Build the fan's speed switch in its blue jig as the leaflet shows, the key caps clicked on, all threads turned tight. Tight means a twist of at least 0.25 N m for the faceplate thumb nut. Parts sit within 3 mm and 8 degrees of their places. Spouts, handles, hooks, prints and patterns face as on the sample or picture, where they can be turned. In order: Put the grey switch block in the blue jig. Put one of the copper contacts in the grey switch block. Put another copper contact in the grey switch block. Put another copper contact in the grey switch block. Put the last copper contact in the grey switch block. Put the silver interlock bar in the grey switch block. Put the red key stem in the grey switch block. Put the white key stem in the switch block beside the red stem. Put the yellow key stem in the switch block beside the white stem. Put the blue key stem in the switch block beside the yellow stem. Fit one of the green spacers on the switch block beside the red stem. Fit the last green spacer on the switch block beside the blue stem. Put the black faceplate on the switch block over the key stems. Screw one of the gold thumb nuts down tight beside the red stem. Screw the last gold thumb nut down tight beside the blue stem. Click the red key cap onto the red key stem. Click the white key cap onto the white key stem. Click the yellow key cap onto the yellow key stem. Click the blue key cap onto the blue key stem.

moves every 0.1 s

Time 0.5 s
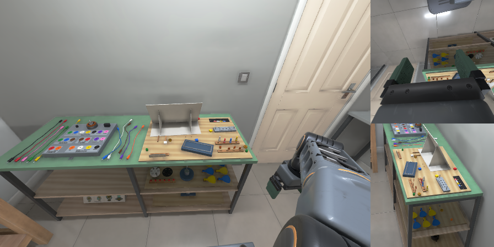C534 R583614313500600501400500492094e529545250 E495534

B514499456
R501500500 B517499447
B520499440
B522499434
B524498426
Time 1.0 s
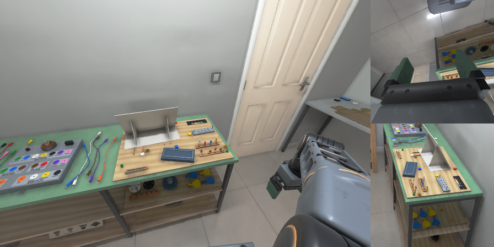C534 R583614313500600501400500492094e529545249 E495534

B526498422
B527498419
B527498420
B527498418
B527498420
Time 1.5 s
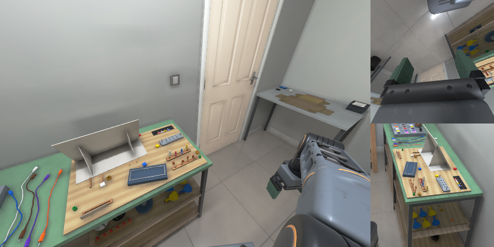C534 R583614313500600501400500492094e529545249 E495534

B526498423
B524498428
B522498434
B520499442
B517499451
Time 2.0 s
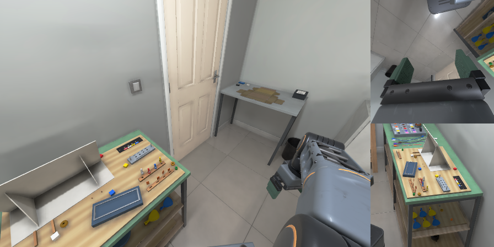C534 R583614313500600501400500492094e529545250 E495534

B513499460
B510499468
B507499479
R499500500 B503499491
R499500500 B502499502
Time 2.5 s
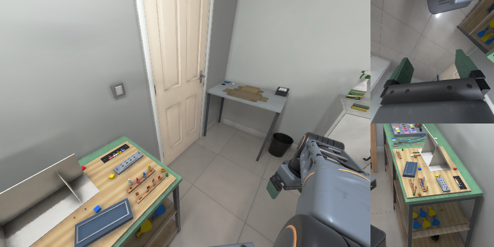C534 R583614313500600501400500492094e529545251 E495534

B505499514
B509500526
B513500539
B517500549
R499500501 B520501558
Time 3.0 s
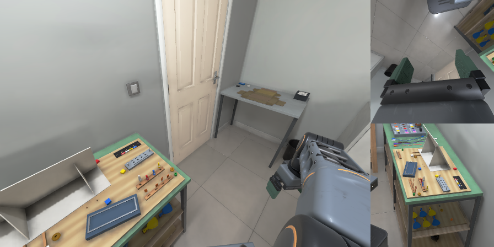C534 R583614313500600501400500492094e529545250 E495534

B523501568
B525501575
B527502580
B529502585
B530502587
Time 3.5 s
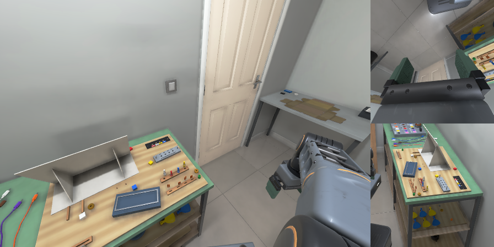C534 R583614313500600501400500492094e529545250 E495534

B530502585
B529503585
B527503582
B525502574
B523502565
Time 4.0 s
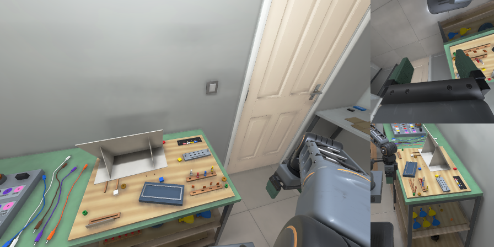C534 R583614313500600501400500492094e529545250 E495534

B521502557
B517502548
B514501536
B509501524
R501500500 B505501513
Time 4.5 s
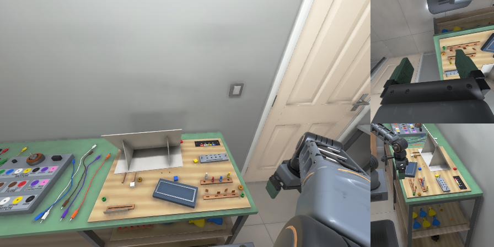C534 R583614313500600501400500492094e529545250 E495534

R501500499
hold
hold
hold
B500500500 E504508
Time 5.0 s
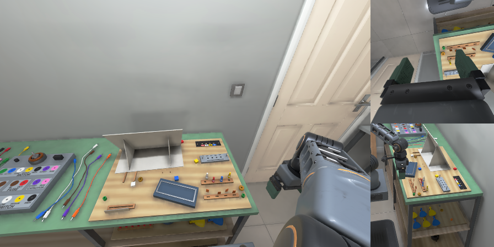C534 R583614313500600501400500492094e529545251 E495535

E513529
E523553
E528564
E523552
hold
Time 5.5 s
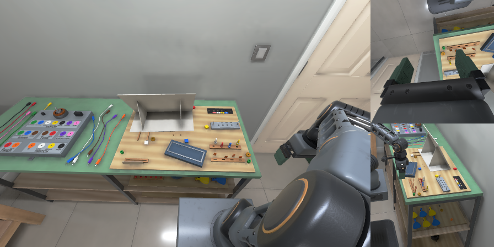C548 R592609306500600501400500503094e531540250 E501549

hold
hold
hold
hold
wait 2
B506500500
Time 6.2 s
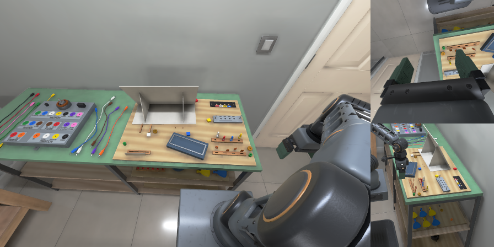C550 R593608305500600501400500504094e531539250 E502550

B517500500
B526500500
B525500499
B513500498
hold
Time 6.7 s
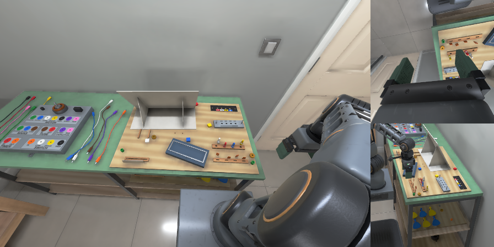C550 R593609305500600501400500504094e531539249 E502550

hold
hold
hold
hold
R497499507500502501500 B500500500
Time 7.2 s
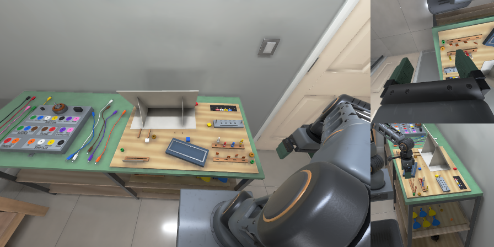C550 R593608305500600501400500504094e531539250 E502550

R493498516500505502500
R488496529501512504500
R483495539501520507500
R480494545500527510500
R480494546500532512500
